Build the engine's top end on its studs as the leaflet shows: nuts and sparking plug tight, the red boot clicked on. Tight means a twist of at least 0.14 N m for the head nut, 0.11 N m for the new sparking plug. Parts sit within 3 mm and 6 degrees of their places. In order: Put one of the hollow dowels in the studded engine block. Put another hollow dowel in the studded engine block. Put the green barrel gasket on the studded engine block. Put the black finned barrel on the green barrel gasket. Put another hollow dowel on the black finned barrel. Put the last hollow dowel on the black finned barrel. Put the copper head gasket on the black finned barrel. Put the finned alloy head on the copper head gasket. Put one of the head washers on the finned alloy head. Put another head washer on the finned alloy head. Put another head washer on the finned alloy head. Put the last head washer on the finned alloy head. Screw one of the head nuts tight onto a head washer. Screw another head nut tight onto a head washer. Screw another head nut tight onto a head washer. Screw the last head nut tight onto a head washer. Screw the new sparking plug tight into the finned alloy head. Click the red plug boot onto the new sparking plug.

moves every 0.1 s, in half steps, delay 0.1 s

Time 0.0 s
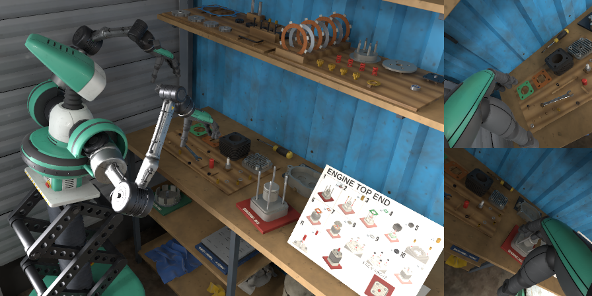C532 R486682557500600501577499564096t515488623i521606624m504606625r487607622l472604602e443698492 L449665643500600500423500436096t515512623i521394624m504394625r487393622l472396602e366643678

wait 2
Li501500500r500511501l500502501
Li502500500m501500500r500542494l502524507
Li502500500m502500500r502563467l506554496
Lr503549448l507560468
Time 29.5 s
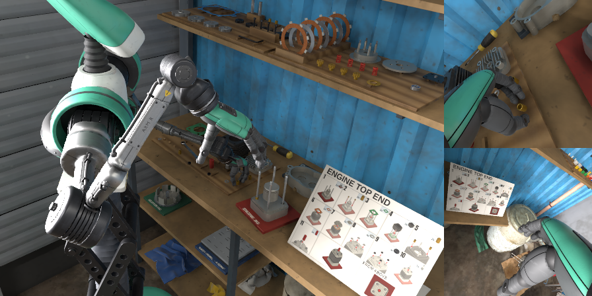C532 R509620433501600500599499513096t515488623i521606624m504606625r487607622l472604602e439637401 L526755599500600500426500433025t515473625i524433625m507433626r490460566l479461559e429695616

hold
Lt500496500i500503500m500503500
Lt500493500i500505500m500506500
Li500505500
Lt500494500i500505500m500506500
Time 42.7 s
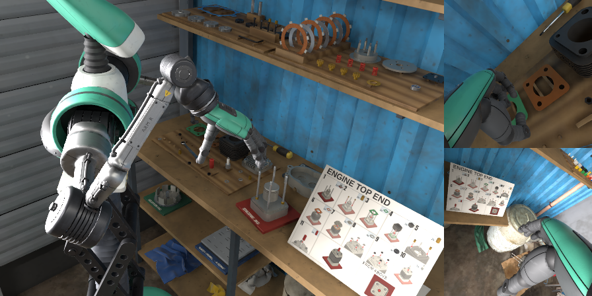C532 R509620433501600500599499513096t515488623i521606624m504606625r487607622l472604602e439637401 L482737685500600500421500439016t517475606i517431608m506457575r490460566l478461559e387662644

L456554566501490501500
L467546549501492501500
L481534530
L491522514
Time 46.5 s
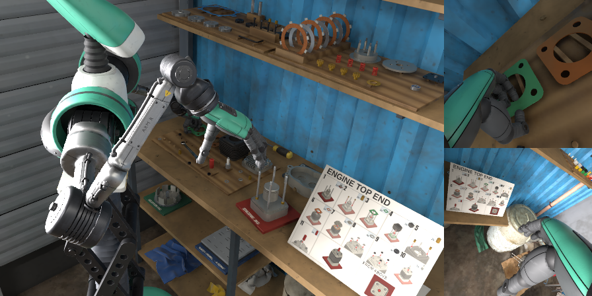C532 R509620433501600500599499513096t515488623i521606624m504606625r487607622l472604602e439637401 L474759701500600500426500432008t517470606i518439608m506457575r490460566l478461559e395670643

Lt500499499i500502498m500500499r500500499
Lt500498499i500503498m500500497r500500497l501500498
hold
Lt500497499i501504499m500500497r500500497l501500497
Lm500500497r500500497
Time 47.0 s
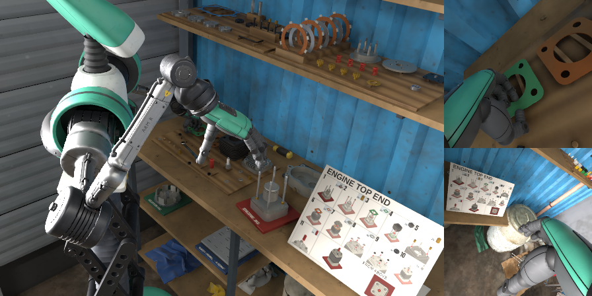C532 R509620433501600500599499513096t515488623i521606624m504606625r487607622l472604602e439637401 L473759701500600500427500432007t518469606i518439608m506457571r490460563l479461557e395670643

Lm500500497r500500497l500500498
L500500500i500505498m500500497r500500497l500499498
L500498500
L500492500m500500497r500499498l500499499
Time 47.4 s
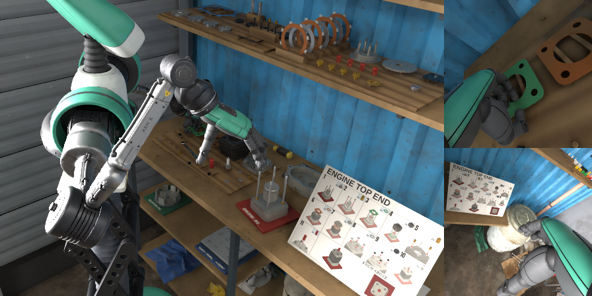C532 R509620433501600500599499513096t515488623i521606624m504606625r487607622l472604602e439637401 L473759701500600500427500432006t518469606i518439608m506456568r490460560l479460554e395669643

L500486500
L501482499
L503478494
L504474490
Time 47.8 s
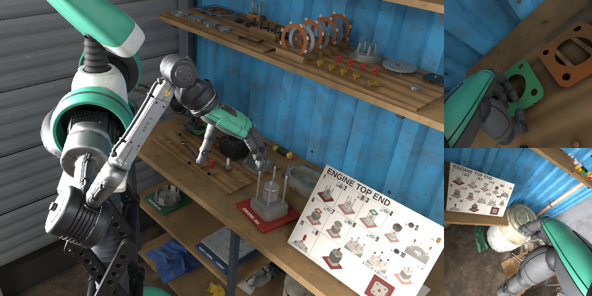C532 R509620433501600500599499513096t515488623i521606624m504606625r487607622l472604602e439637401 L473756701500600500427500432006t518469606i518439608m506456565r490459559l479460554e394668643

L513460476
L523444458
L533428437500502500500
L539420420500504500500
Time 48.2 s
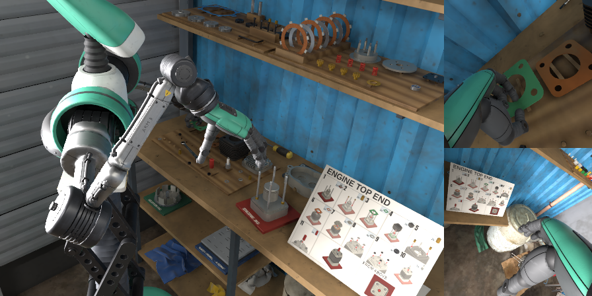C532 R509620433501600500599499513096t515488623i521606624m504606625r487607622l472604602e439637401 L477746694500600500426500432006t518469606i518439608m506456565r490459559l479460554e389666643

L544422408500504500500
L549430401499504501500
L553442394499504501500e511498506
L556452391499506501500e523498511
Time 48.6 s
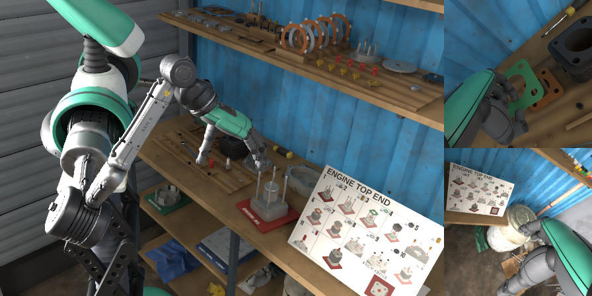C532 R509620433501600500599499513096t515488623i521606624m504606625r487607622l472604602e439637401 L487729672500600500424500435006t518469607i518439608m506456565r490459559l479460554e386665642

L557460387e534500514
L557464384499504499500e547502516
L559462383499504499500
L557464384499506501500
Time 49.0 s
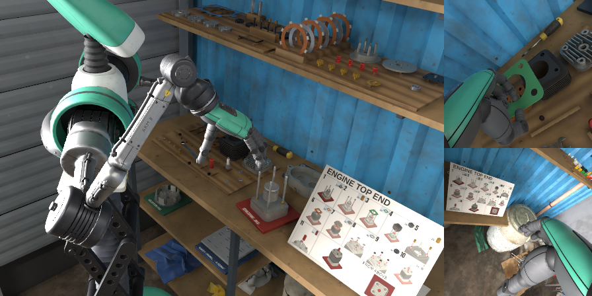C532 R509620433501600500599499513096t515488623i521606624m504606625r487607622l472604602e439637401 L498722651500600500423500437006t518469607i518439608m506456565r490459559l479460554e392666644

L557464387499506501500
L557464387
L557466384499504499500
L559464383499506499500
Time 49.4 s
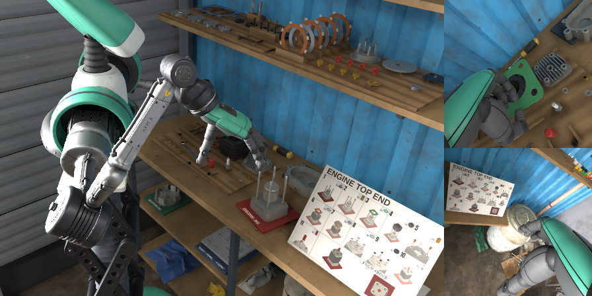C532 R509620433501600500599499513096t515488623i521606624m504606625r487607622l472604602e439637401 L510715627499600500421500439006t518469607i518439608m506456565r490459559l479460554e408671645

L559464383499506499500
L559464383499506499500
L559464383
L557466384499504499500
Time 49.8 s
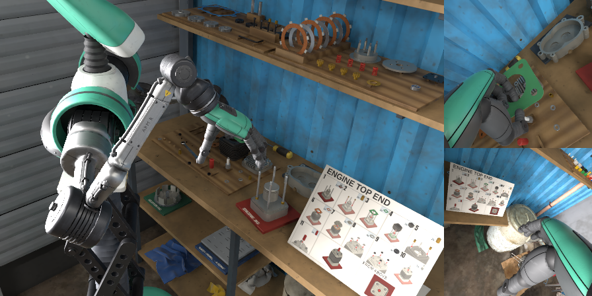C532 R509620433501600500599499513096t515488623i521606624m504606625r487607622l472604602e439637401 L522707602500600500418500442006t517469607i518439608m506456565r490459559l479460554e429682634

L557472384499506499500
L556484386500506500500e590502423
L556500386500504500500e580498421
L554514390499504499500e564496420
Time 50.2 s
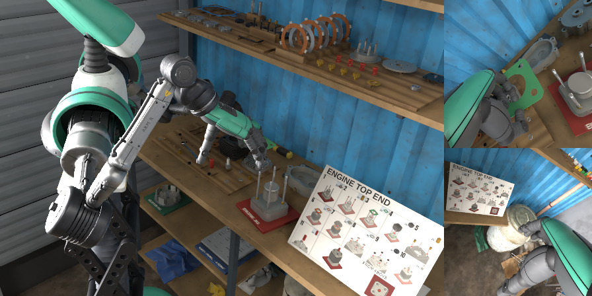C532 R509620433501600500599499513096t515488623i521606624m504606625r487607622l472604602e439637401 L534703578500600500416500445006t517469607i518439608m506456565r490459559l479460554e449686617

L547524406499504499500
L539530422499504499500
L524528448
L514518472
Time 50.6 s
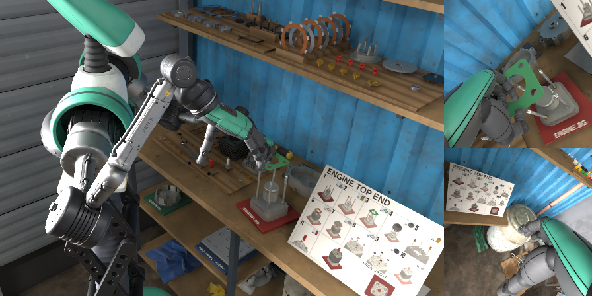C532 R509620433501600500599499513096t515488623i521606624m504606625r487607622l472604602e439637401 L543708558499600499415499448006t517469607i518439608m506456565r490459559l479460554e460685602

L506510489
hold
hold
hold
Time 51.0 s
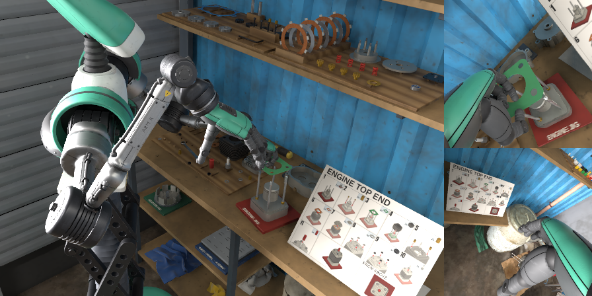C532 R509620433501600500599499513096t515488623i521606624m504606625r487607622l472604602e439637401 L544710556500600499415499448006t517469607i518439608m506456565r490459559l479460554e461685598

hold
Lt499498498i501505498m500499500r500499499l500500499
L501502501501500501500
L503508500
L503518497504502501500
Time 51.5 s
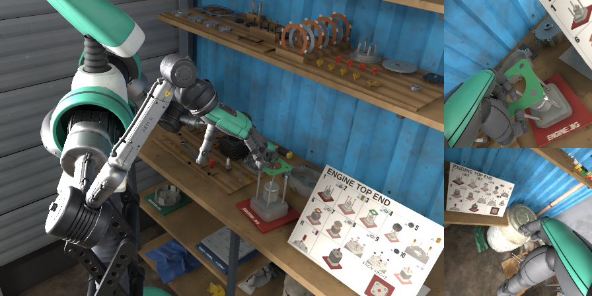C532 R509620433501600500599499513096t515488623i521606624m504606625r487607622l472604602e439637401 L545710556499600499415499448007t517469606i518439608m506456565r490458558l478460553e461685598

L503528497504502501500
L503528497503500503500
L501522499
L500512500
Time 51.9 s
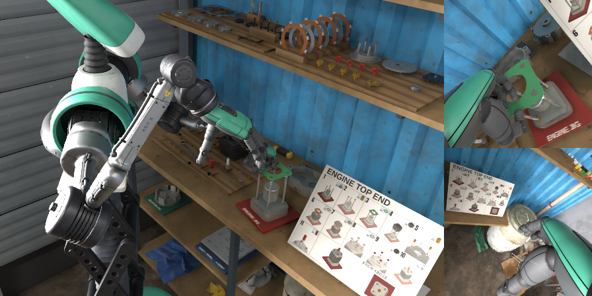C532 R509620433501600500599499513096t515488623i521606624m504606625r487607622l472604602e439637401 L545715555498600502415499448007t517469606i518439608m506456565r490458558l478460553e461685597

hold
hold
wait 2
L499500499
hold
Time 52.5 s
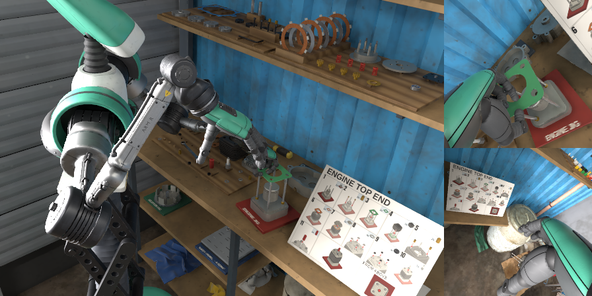C532 R509620433501600500599499513096t515488623i521606624m504606625r487607622l472604602e439637401 L545716555498600502415499448007t517469606i518439608m506456565r490458558l478460553e461686597

L499502499
L500506500
L500510500
L500510500
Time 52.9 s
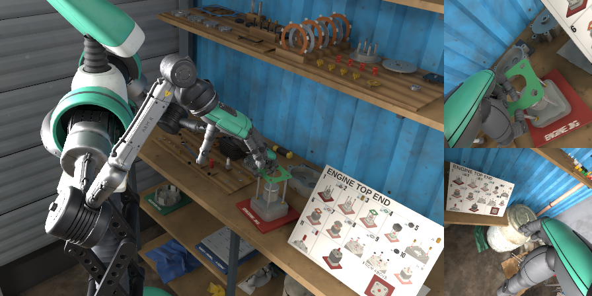C532 R509620433501600500599499513096t515488623i521606624m504606625r487607622l472604602e439637401 L545717555498600502415499448007t517469606i518439608m506456565r490458558l478460553e461686597

L500510500
L500508500
L500506500
hold
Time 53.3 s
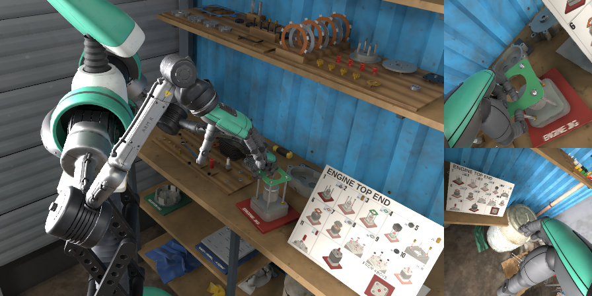C532 R509620433501600500599499513096t515488623i521606624m504606625r487607622l472604602e439637401 L545720555498600502415499448007t517469606i518439608m506456565r490458558l478460553e460686596

L499500501
hold
L499500501
L500510500
L500520500t500499499i501504498
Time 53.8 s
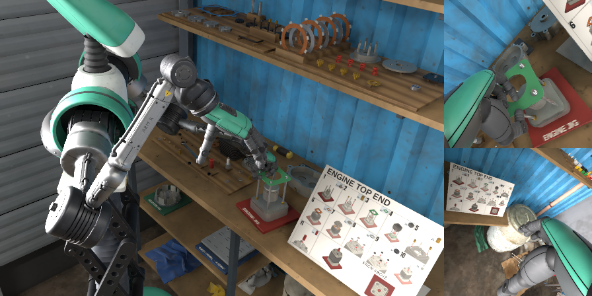C532 R509620433501600500599499513096t515488623i521606624m504606625r487607622l472604602e439637401 L545720555498600502415499448007t517469606i518439608m506456565r490458558l478460553e460687597

L500516500i500501500
Lt500501500i500499500
Lt500502500
Lt500503501i500498500
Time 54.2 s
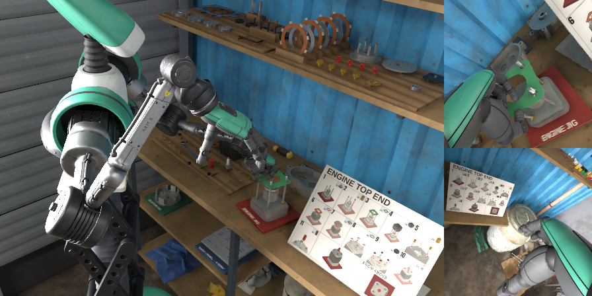C532 R509620433501600500599499513096t515488623i521606624m504606625r487607622l472604602e439637401 L545723555498600502415499448007t517469606i518438609m506456565r490458558l478460553e459687596

Lt500506501i499494499m500501503r500500502l500500502
Lt500504500i499494499m500501505r500502503
Lm500500506r500503504
Lm500500505r500502503l500500502
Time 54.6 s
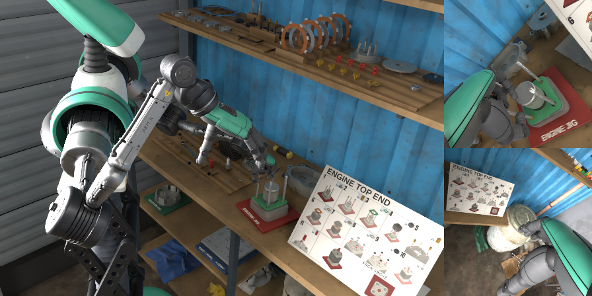C532 R509620433501600500599499513096t515488623i521606624m504606625r487607622l472604602e439637401 L545723555498600502415499448015t517474607i517433608m506457568r490459560l478460554e459687596

Lr500500502
Lm500500502r500500502l500500502
Lr500500502
Lr500499503l501501503
hold
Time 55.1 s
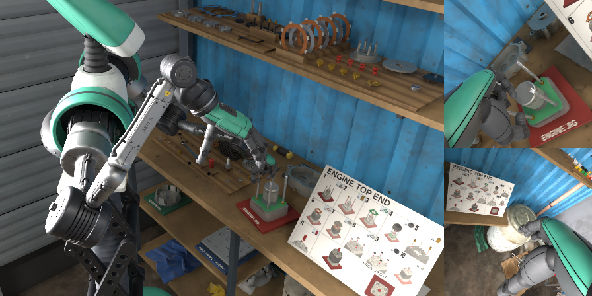C532 R509620433501600500599499513096t515488623i521606624m504606625r487607622l472604602e439637401 L545723555498600502415499448016t517475607i517431608m506456574r490461564l478460557e459687596

hold
L500472500
L500450500e516486507
L500458500
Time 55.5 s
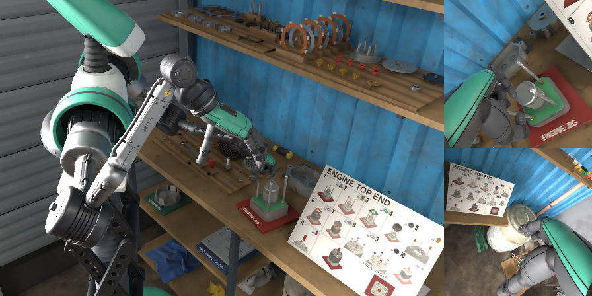C532 R509620433501600500599499513096t515488623i521606624m504606625r487607622l472604602e439637401 L545719555498600501415499448016t517475607i517431608m506456574r490460566l479461559e461686597

hold
L500498500
hold
Lt500503500i500497500
L499496510t499508500i499492500
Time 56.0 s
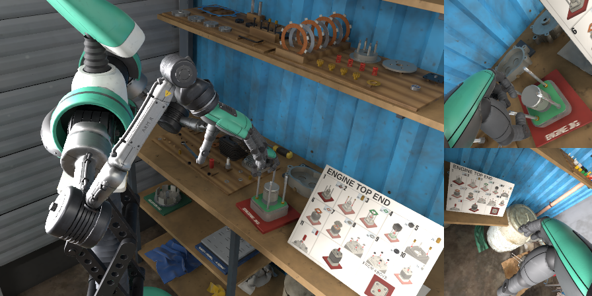C532 R509620433501600500599499513096t515488623i521606624m504606625r487607622l472604602e439637401 L545716555498600502415499448016t517475607i517431608m506456574r490460566l479461559e461685597

L494492523501500499500t498512506i498487506
L488490545501498499500t498515512i498484514
L483490568503496497500t499515516i499485516
L477494593501494496500t501517511i500485510
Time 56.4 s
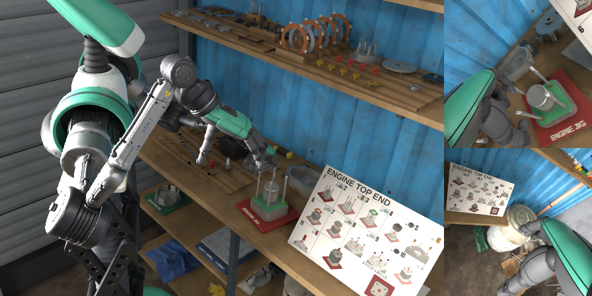C532 R509620433501600500599499513096t515488623i521606624m504606625r487607622l472604602e439637401 L543714562499600502415500447040t515490616i515413619m506456574r490460566l479461559e458686604

L474500610501494496500t503512505i501493504
L472508617501494496500t501506501i500495500
L471514619503494494500t499503500e437492579
L471518619503494494500e436486577
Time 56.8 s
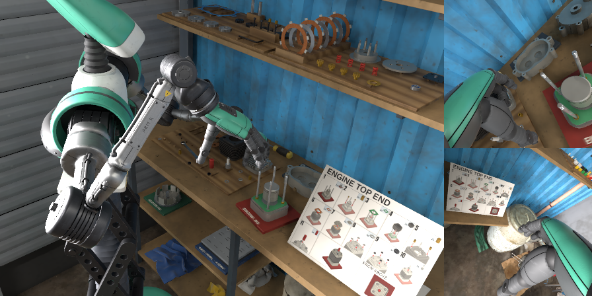C532 R509620433501600500599499513096t515488623i521606624m504606625r487607622l472604602e439637401 L539714582502600503417503444060t517504624i515402626m506456574r490460566l479461559e449687615

L471522619504492496500e433482569
L470524620504492496500e432478562
L470524620503494494500e432472559
L471524619503494494500e436468555
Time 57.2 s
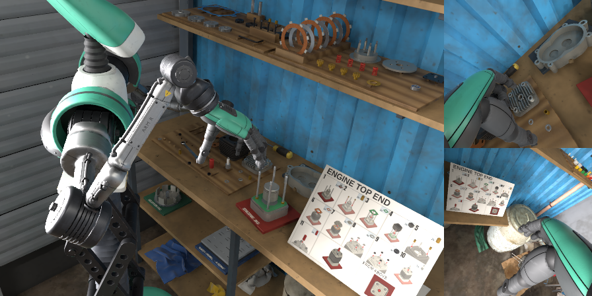C532 R509620433501600500599499513096t515488623i521606624m504606625r487607622l472604602e439637401 L532719610506600507421509440062t515506624i515401625m506456574r490460566l479461559e432681633

L471524619503494494500
L471524619503492494500
L471524619504492496500
L472524612504494496500
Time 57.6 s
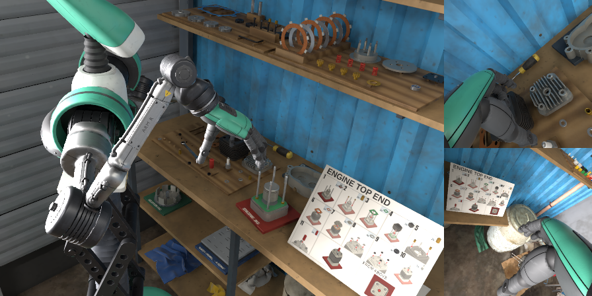C532 R509620433501600500599499513096t515488623i521606624m504606625r487607622l472604602e439637401 L527724632509599508424512436062t515506624i515401625m506456574r490460566l479461559e422676641

L475526603503494494500
L480528582
L484526561503496497500
L491520537e494492506
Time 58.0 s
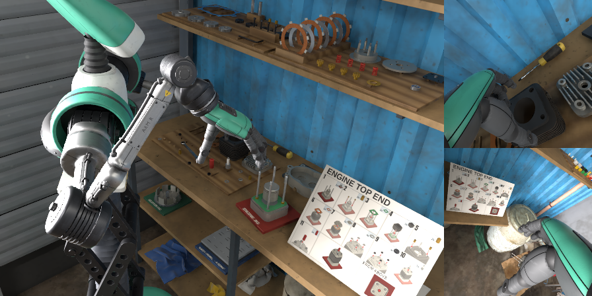C532 R509620433501600500599499513096t515488623i521606624m504606625r487607622l472604602e439637401 L522730654512599510427516434062t515506624i515401625m506456574r490460566l479461559e415670646

L497514517
hold
hold
L499500499
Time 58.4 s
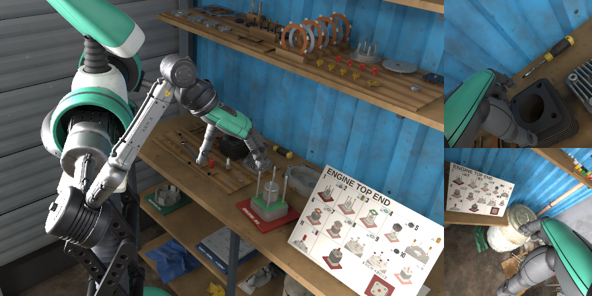C532 R509620433501600500599499513096t515488623i521606624m504606625r487607622l472604602e439637401 L521733659513599512428517433062t515506624i515401625m506456574r490460566l479461559e414669646

hold
hold
Lt500504499i501495498m500499505r500500501
Lt499514495i503484493m499488524r499498515l500501506
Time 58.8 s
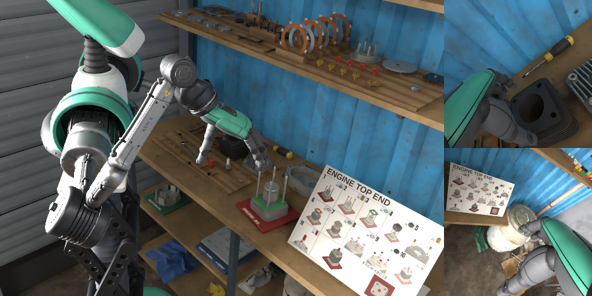C532 R509620433501600500599499513096t515488623i521606624m504606625r487607622l472604602e439637401 L521733659513599512428517433062t515506624i515400625m506456574r490460566l479461559e414669646

Lt499523490i505476487m497454540r496477540l499494528
Lt501524486i505478486m498424528r495435544l494461544
Lt500517487i503486489m499428506r498420522l491420521
Lt499507492i502493493r500442499l491427497
